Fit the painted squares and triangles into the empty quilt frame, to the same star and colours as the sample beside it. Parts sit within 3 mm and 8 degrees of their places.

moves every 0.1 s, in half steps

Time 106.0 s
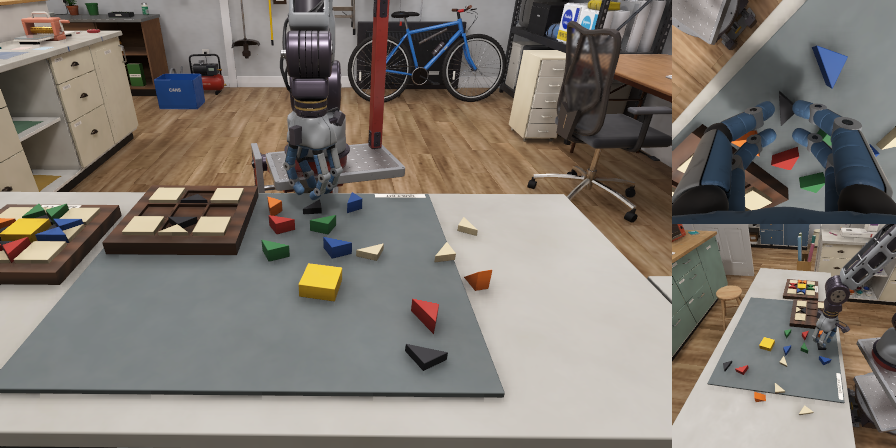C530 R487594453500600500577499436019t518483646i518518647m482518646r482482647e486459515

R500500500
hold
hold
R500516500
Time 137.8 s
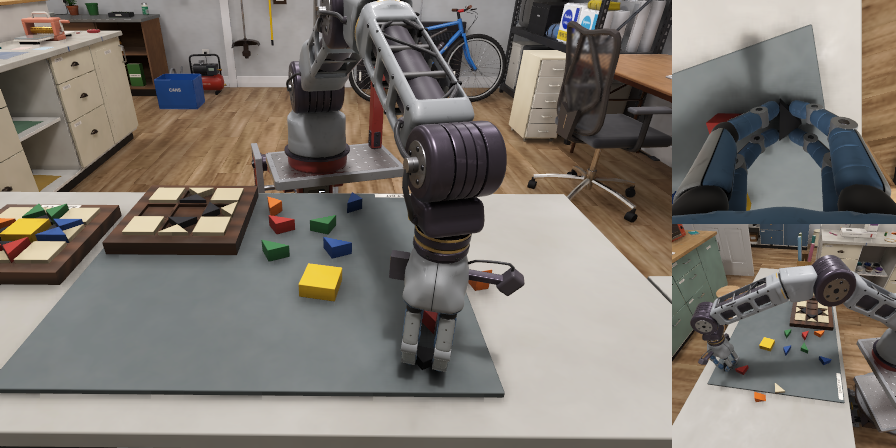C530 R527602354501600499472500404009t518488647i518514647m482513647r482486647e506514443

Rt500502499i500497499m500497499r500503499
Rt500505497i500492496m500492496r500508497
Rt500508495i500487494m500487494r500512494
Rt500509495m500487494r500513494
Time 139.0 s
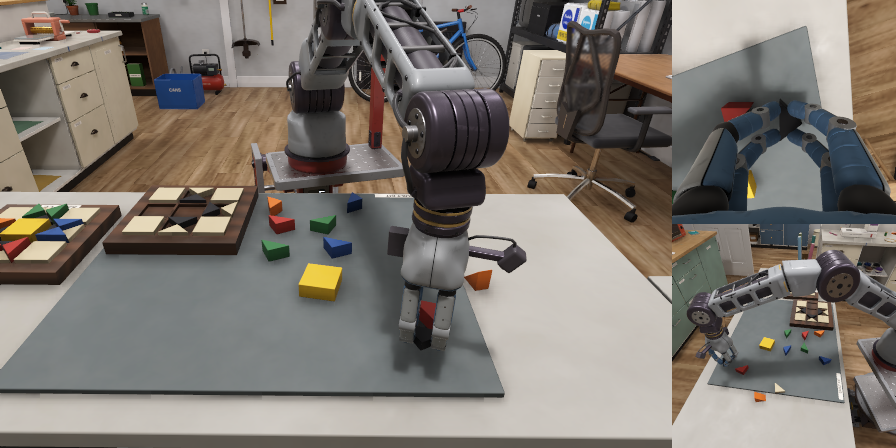C530 R526593356500600500470500405006t518490646i518512646m482511646r482488646e506511445

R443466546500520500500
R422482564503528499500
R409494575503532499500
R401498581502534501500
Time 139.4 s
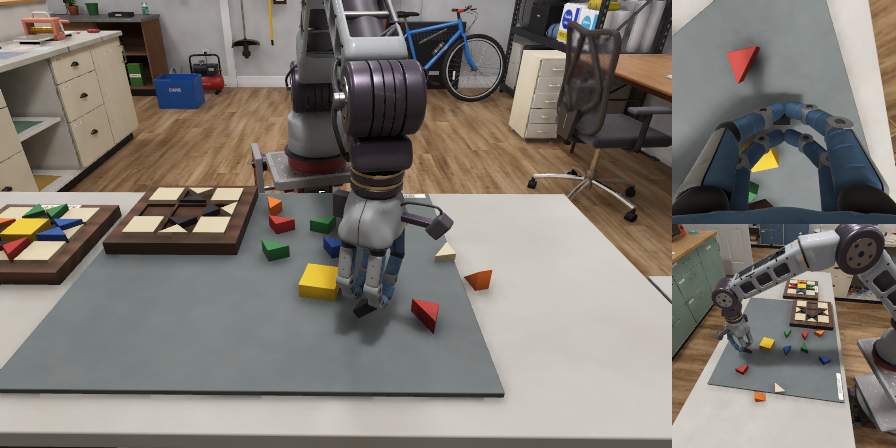C530 R508590370501600501450501413000t518494644i518507644m482506644r482493644e497494455

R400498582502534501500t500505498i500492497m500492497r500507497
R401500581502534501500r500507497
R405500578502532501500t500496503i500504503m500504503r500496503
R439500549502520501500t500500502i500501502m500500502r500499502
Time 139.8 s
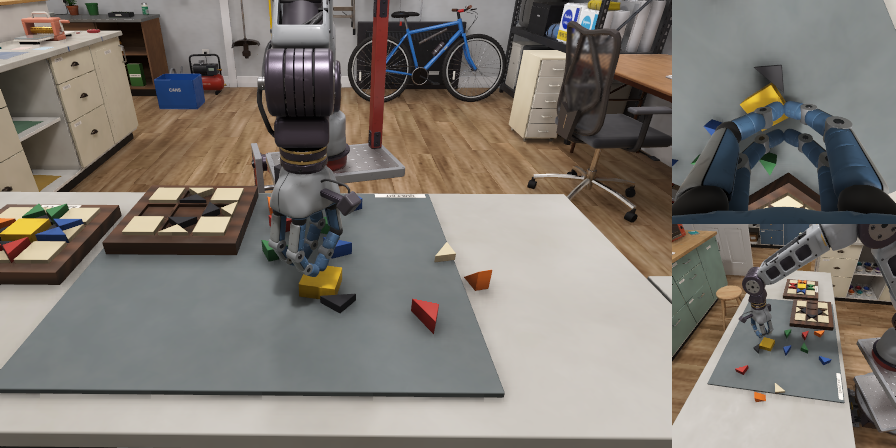C530 R487590386501600501431501428000t518493646i518508646m482507646r482492645e487482467

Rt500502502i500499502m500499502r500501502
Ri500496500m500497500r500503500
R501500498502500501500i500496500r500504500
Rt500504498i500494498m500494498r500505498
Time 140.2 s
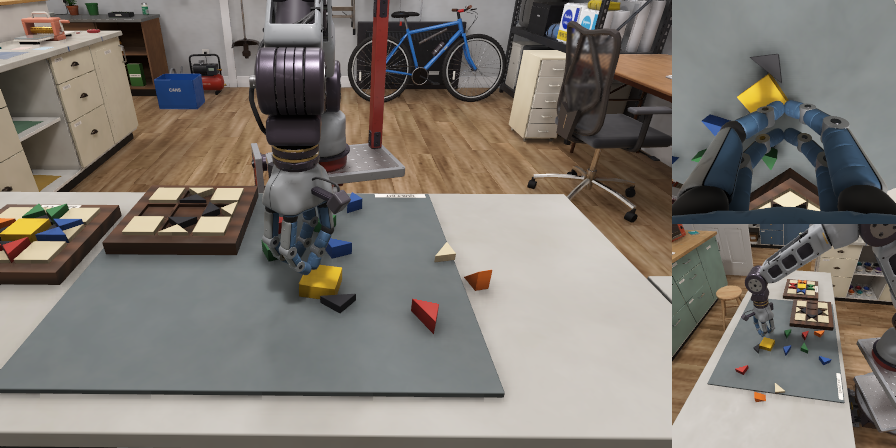C530 R486590387500600502430502429000t518494648i518507647m482506647r482493647e486481468

Rt500505497i500494497m500493497r500506497
Rt500504498i500495498m500494498r500504498
R500500500500502500500t500492500i500507500m500507500r500492500
R502500501500508500500t500480501i500524501m500525501r500476501
R504500502500514500500t500469500i500533500m500534500r500468500
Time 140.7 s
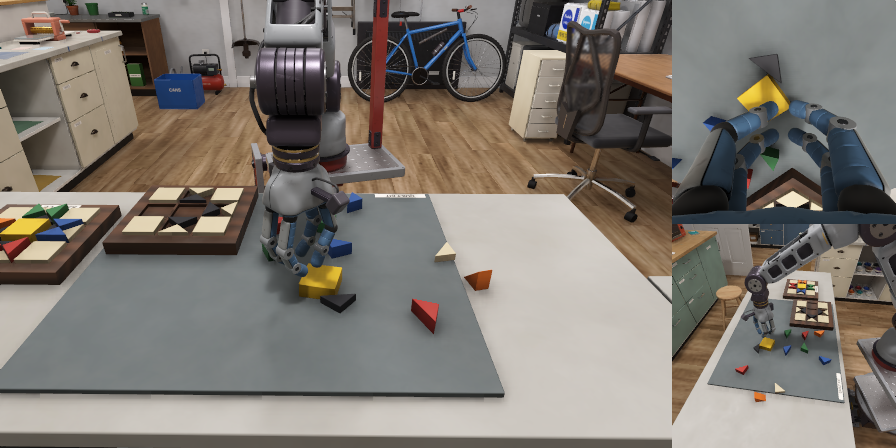C530 R486590387500600502427502431022t518481648i518519648m482518648r482480647e486481468

R507500504500520500500t500472500m500529500r500473500
R506500506499526502500t500483499
R506500506499528502500m500507499
R509500505498528499500
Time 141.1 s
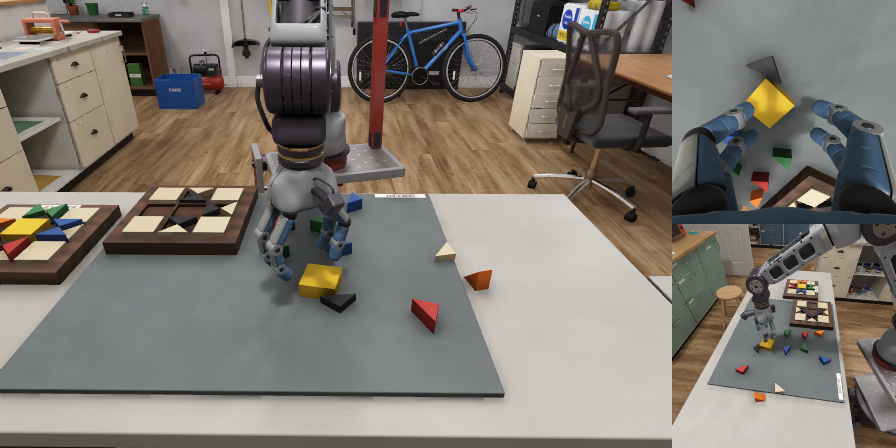C530 R488590388500600502415501447065t518459647i518540647m482541647r482459647e486480469

R509500505498528499500
R507500504500528500500
R506500506500528500500
R506500506499528502500
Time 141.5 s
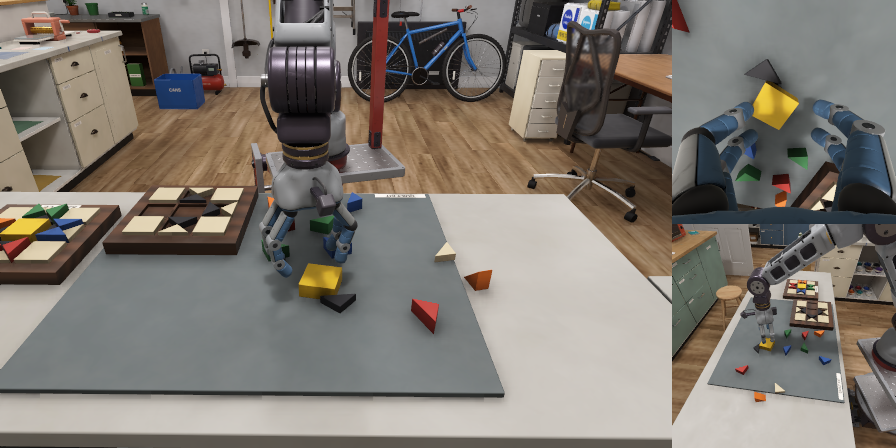C530 R489590389501600501406501466066t518459647i518540647m482541647r482459647e487480470

R509500505499528502500
R509500505500528500500
R506498506498528499500
R507500504498528499500
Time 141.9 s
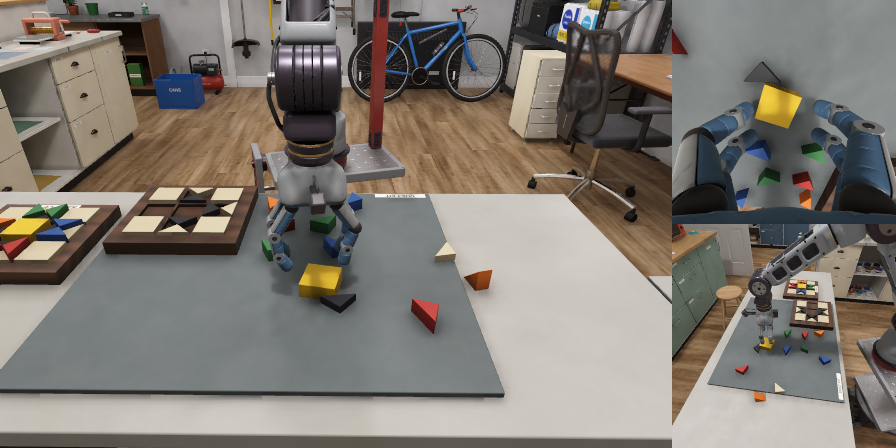C530 R491590390501600500401501487066t518459647i518540647m482541647r482459647e488479471

R509500505500528500500
R509500505500530500500
R506500506500528500500
R506502506500526500500
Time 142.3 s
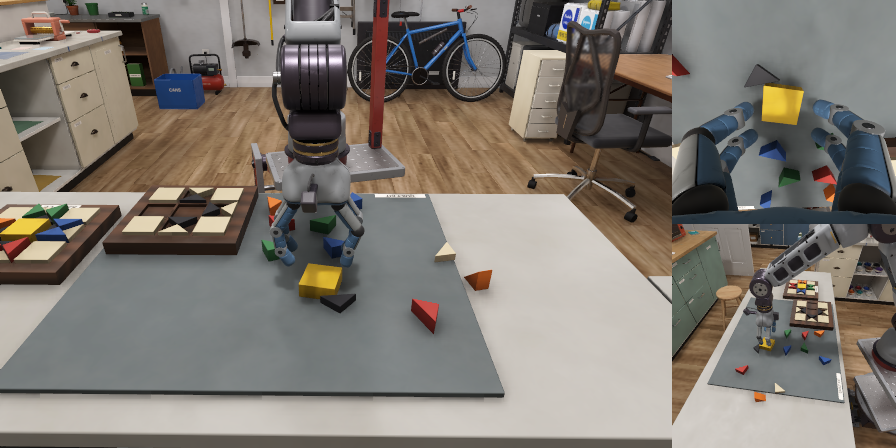C530 R492590391501600500400501508066t518459647i518540647m482541647r482459647e488478472

R507502504499524502500
R505504503499518502500
R504506502500512500500
R502506501
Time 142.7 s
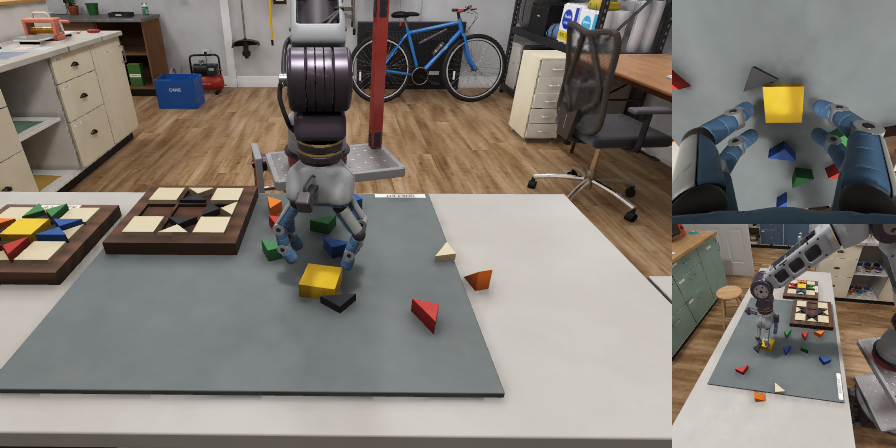C530 R494591392500600500402500521066t518459647i518540647m482541647r482459647e489478472

R500506500500502500500
hold
hold
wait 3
R500516500
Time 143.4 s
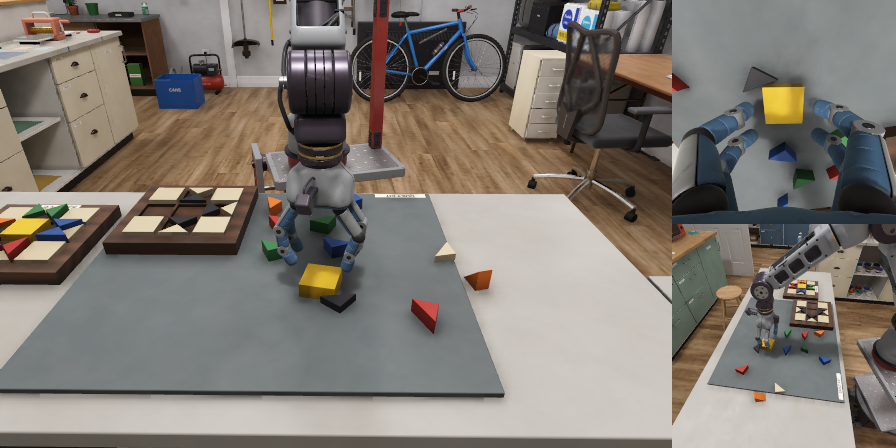C530 R494591392500600500402500521066t518459647i518540647m482541647r482459647e489478472

R499534502
R501538503
R502530501
R501522498
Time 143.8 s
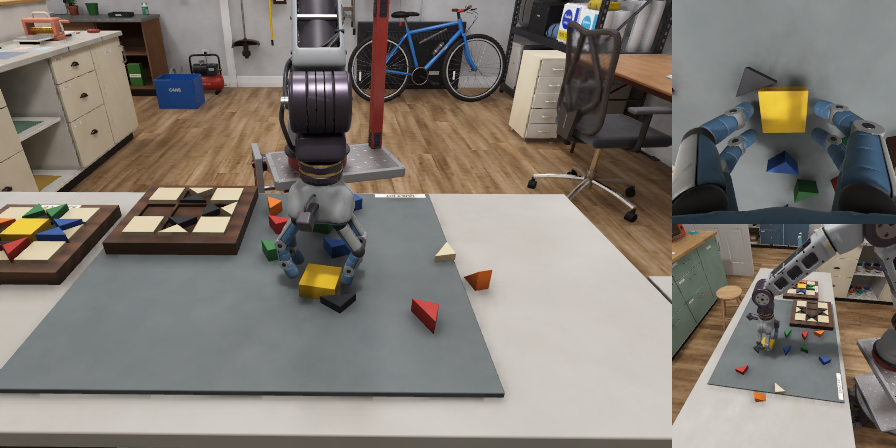C530 R494598392500600500402500521066t518459647i518540647m482541647r482459647e489480469

R500514500
hold
hold
Rt500502500i500498500m500498500r500502500
Rt500505500i500495500m500495500r500505500
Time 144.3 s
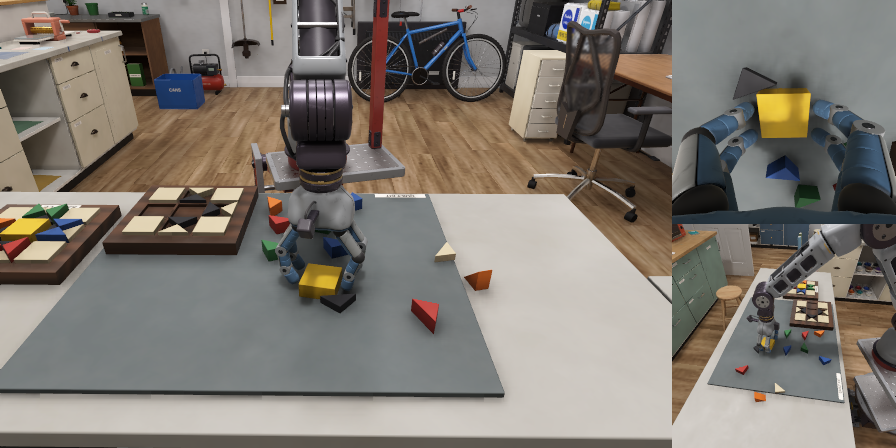C530 R494600392500600500402500521064t518460647i518540647m482540647r482460647e489481468

Rt500509500i500492500m500491500r500509500
Rt500510500i500489500m500489500r500511500
Rt500502500i500497500m500497500r500503500
Rt500504499i500492499m500493499r500507499
Rt500508498i500487497m500488497r500512497
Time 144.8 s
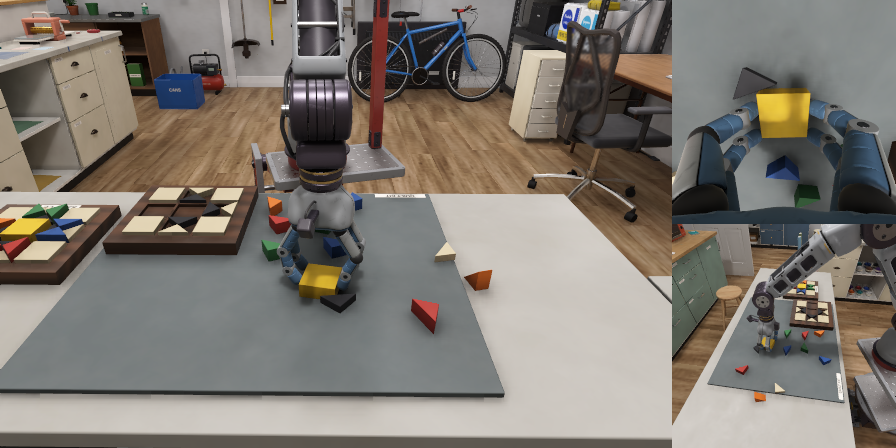C530 R494600392500600500402500521052t518466647i518534647m482534647r482466647e489481468

Rt500510498i500485497m500487497r500514497
Ri500486497
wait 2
R497498501
R493496501
R486496501
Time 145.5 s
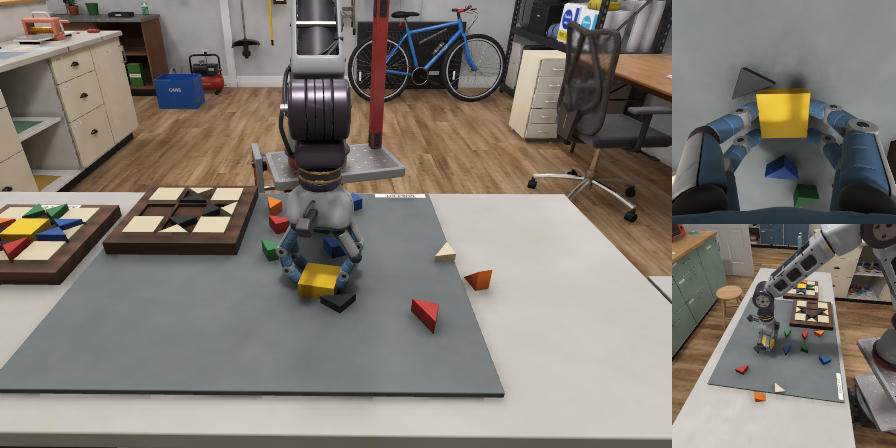C530 R493600392500600500402500521051t518466647i518534647m482533646r482466647e489481468

R479498505
R474500506
R471500507
R472502505
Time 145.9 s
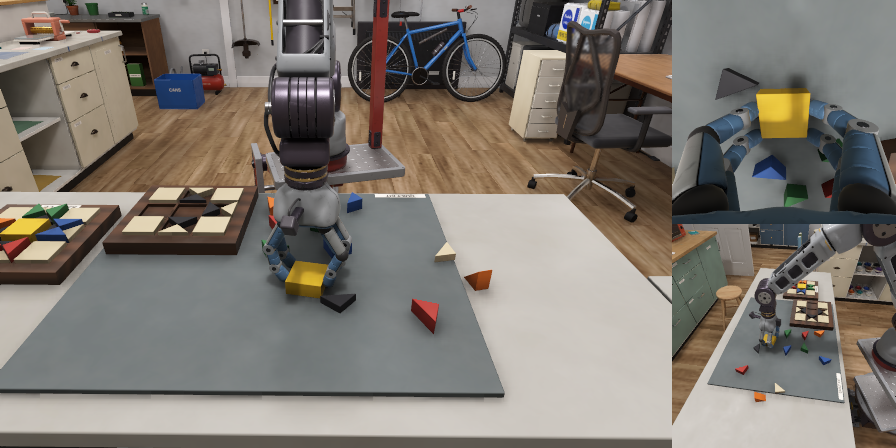C530 R488600393500600500402500521051t518466647i518534647m482533646r482466647e486480469

R477502504
R487502502
R495502502501500498500t500507498i500490498m500491498r500510498
Rt500502500i500497500m500497500r500503500
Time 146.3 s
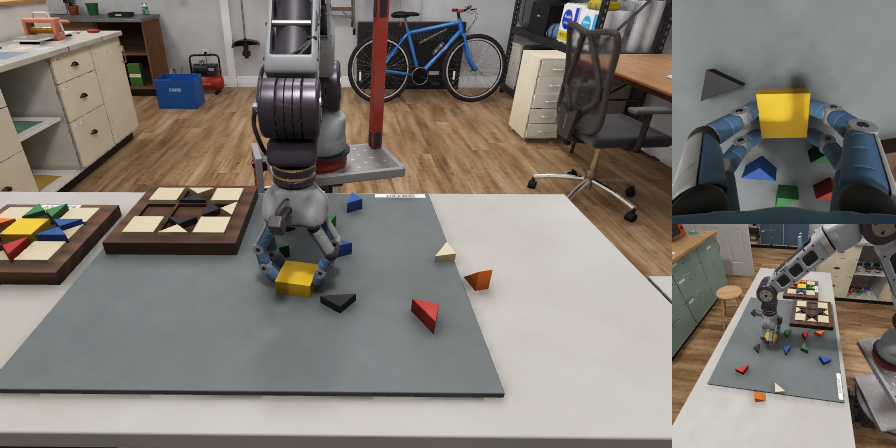C530 R484600394501600500402501521051t518466647i518534647m482534646r482466647e485480469

Rt500499500i500501500m500501500r500499500
hold
Rt500499500i500501500m500501500r500499500
Rt500499500
Rt500497500i500503500m500503500r500497500
Rt500494500i500506500m500506500r500494500
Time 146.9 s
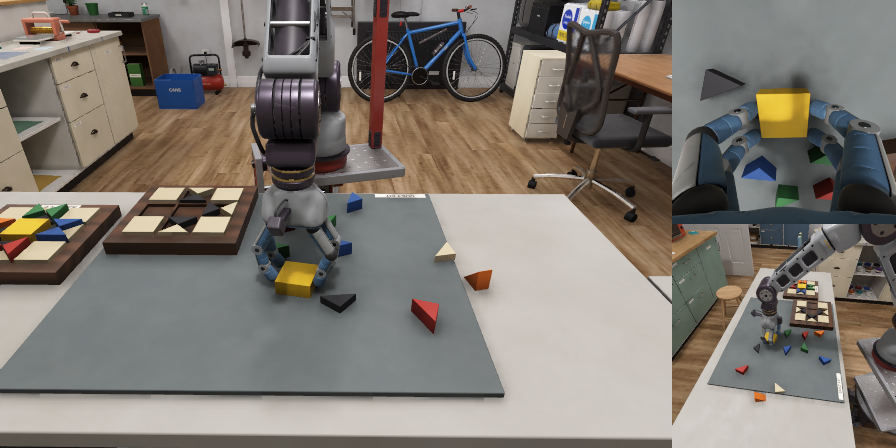C530 R484600394501600500402501521056t518464647i518536647m482536647r482464647e485480469

Rt500495500i500505500m500505500r500495500
hold
hold
hold
R500490500
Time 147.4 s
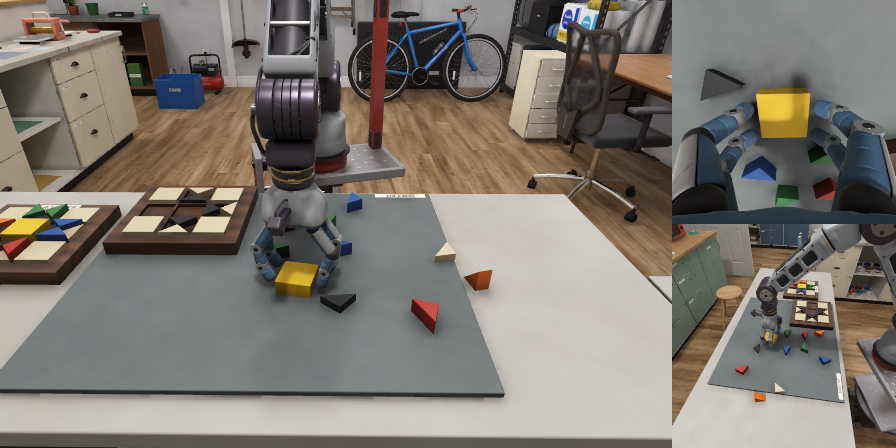C530 R484600394501600500402501521066t518459647i518541647m482540647r482459647e485480469

R501478498500496500500
R505468496500484500500
R509466491499470502500t500502500i500498500m500498500r500502500
R513474489500450500500t500505500i500495500m500495500r500505500
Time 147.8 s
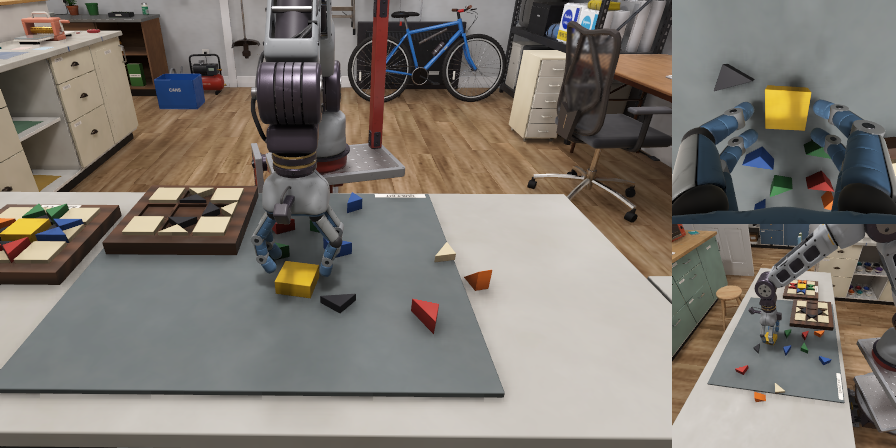C530 R485594393500600500400500509065t518459647i518541647m482540647r482459647e485478471

R518486485500436500500t500509500i500491500m500491500r500509500
R521496482500430500500t500510500i500489500m500489500r500511500
R521500482500428500500t500511500i500489500m500488500r500512500
R519500481500426500500t500511500i500488500m500488500r500512500
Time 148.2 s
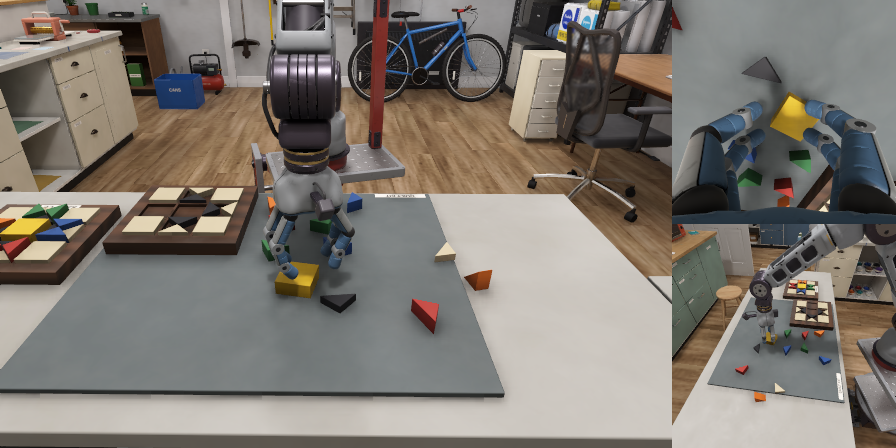C530 R490593389500600500409500459043t518470647i518530647m482529647r482470647e487480469

R521500482500426500500t500511500i500488500m500489500r500512500
R521500482500426500500t500503499i500495499m500496499r500505499
R521500482500426500500t500507498i500490497m500490497r500510497
R519500481500428500500t500503500i500498500m500498500r500502500
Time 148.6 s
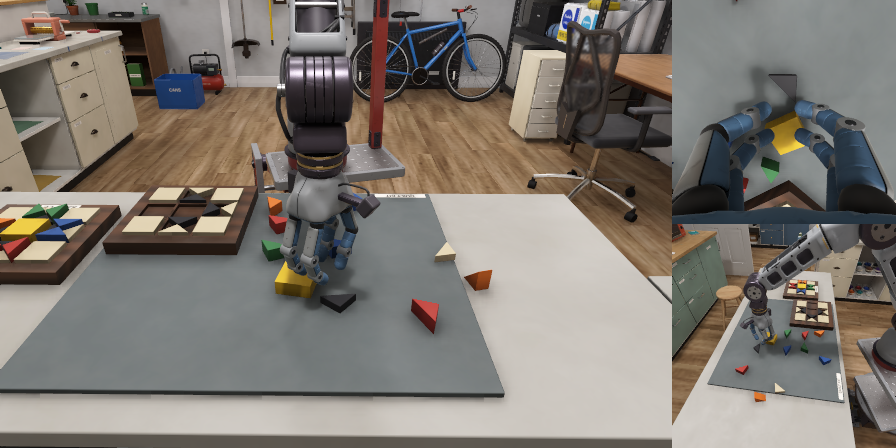C530 R494592386500600500444500417024t518480646i518519646m482519646r482481646e489482467

R519500481500428500500t500501500i500498500m500499500r500502500
R519502483500430500500t500504499i500494499m500495499r500506499
R519502485500436500500t501500500i500499500m500501500r500500501
R516502488500450500500t500503499i500496499m500496499r500504499
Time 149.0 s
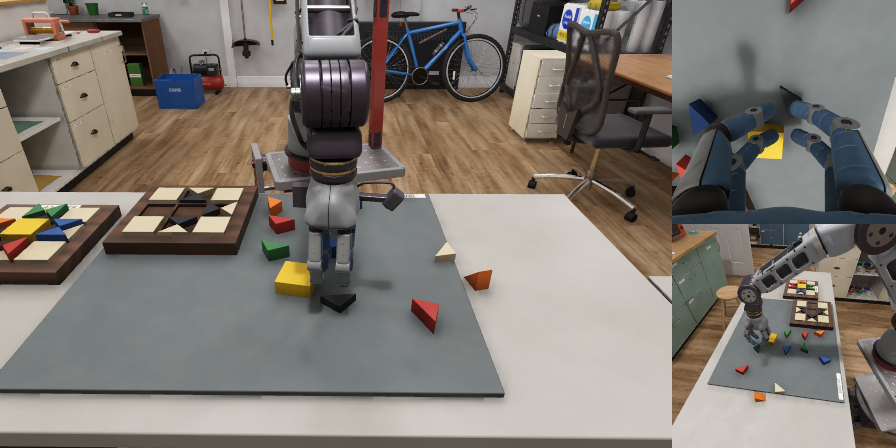C530 R498593382500600500493500400014t518484645i518514645m482515645r482486645e491484464

R509502491500464500500t500498501i500504501m500503501r500496501
R505504496501480498500
R501504498501492498500
R500502500500498500500m500501501
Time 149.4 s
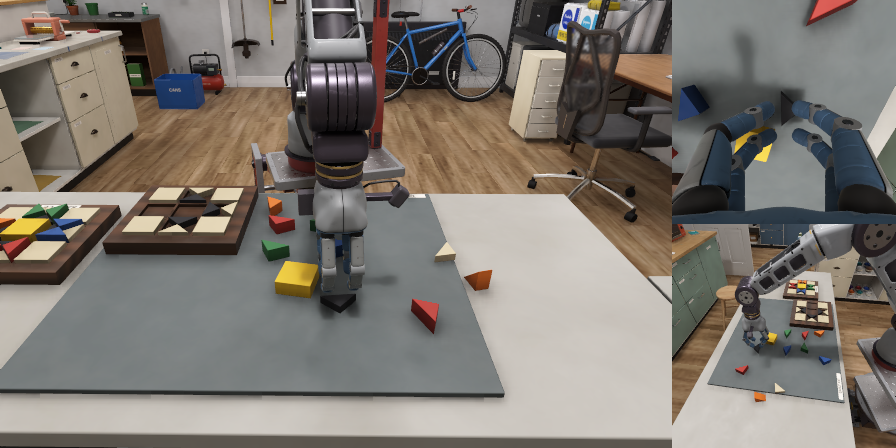C530 R500593381501600500511500401019t518482646i518517646m482517646r482483646e492485463

hold
R500500500
hold
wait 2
R501516498500502500500
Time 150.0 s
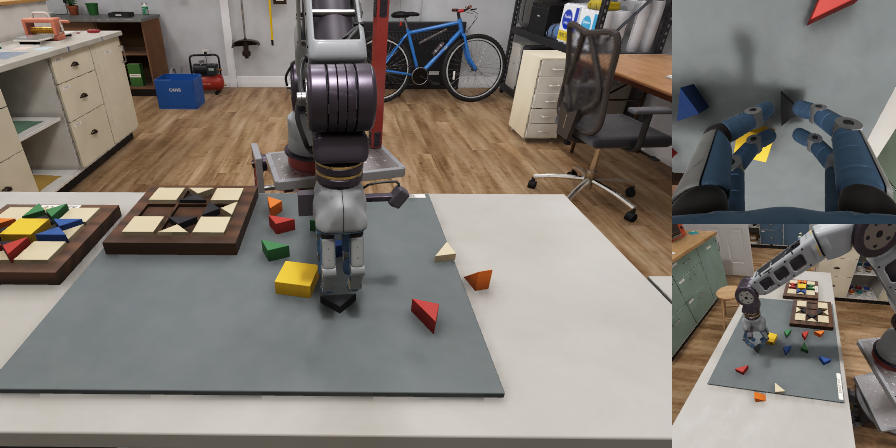C530 R500593381501600500511500401020t518482646i518518646m482518647r482482646e492485463

R501534498500504500500
R500538500500504500500
R500532500
R500522500498502499500
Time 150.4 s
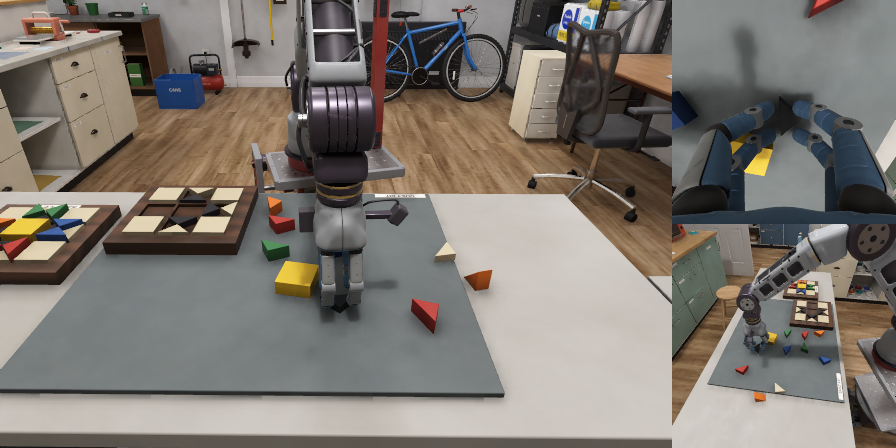C530 R500601380500600500509500400020t518482646i518518646m482518647r482482646e492488460

R500512500
hold
hold
Rt500501500i500499500m500498500r500501500
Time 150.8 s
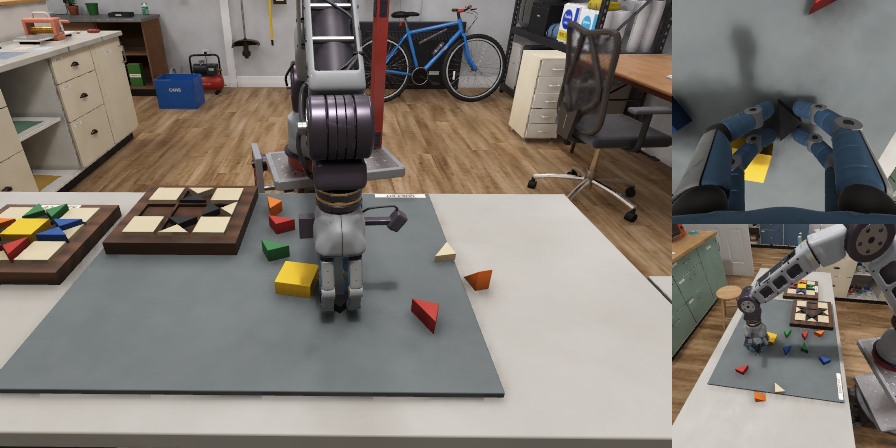C530 R500602380501600499508499400020t518482646i518518646m482518647r482482646e492488460

Rt500504500i500496500m500495500r500504500
hold
Rt500504500i500496500m500495500r500504500
Rt500504500i500496500m500495500r500504500
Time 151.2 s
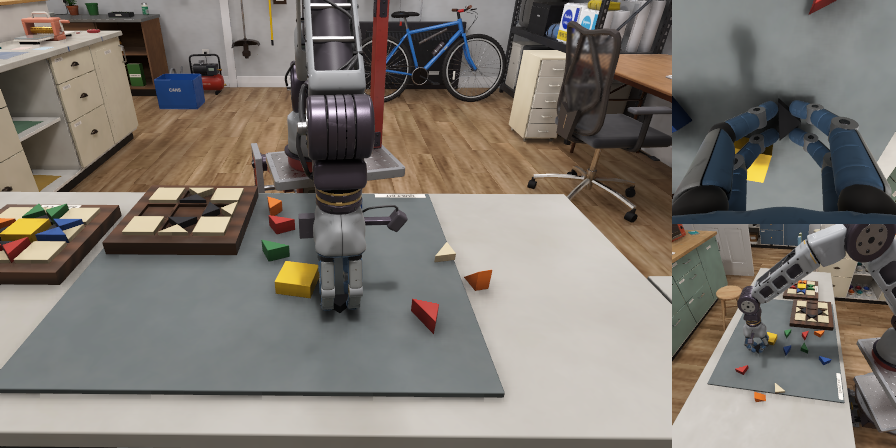C530 R500602380501600499508499400011t518487646i518514646m482513647r482486646e492488460

Rt500504500i500496500m500495500r500504500
Rt500499500i500499500m500499500r500501500
Rt500503499i500495498m500494498r500505498
Rt500507497i500490496m500489495r500510496
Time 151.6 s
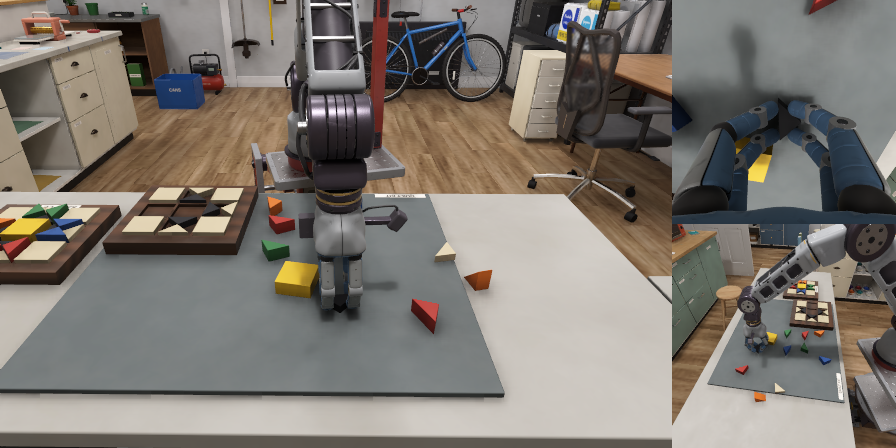C530 R500602380501600499508499400009t518487647i518512646m482511647r482487647e492488460

Rt500510496i500487494m500486493r500513494
Ri500488495
hold
Rm500489495
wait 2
